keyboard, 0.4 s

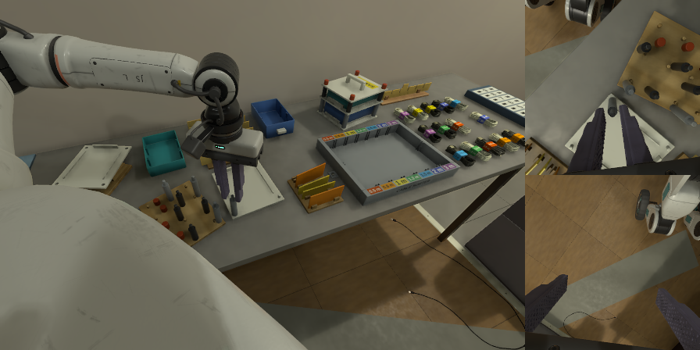R 421 284 -149, 0 100 0, -77 0 64, 128. L -67 418 349, -1 100 0, -96 -1 26, 21. Base. Head 40 46. Camera 503, 0 72 70, 100 0 0

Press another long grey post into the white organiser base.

L> a23 r25 s13
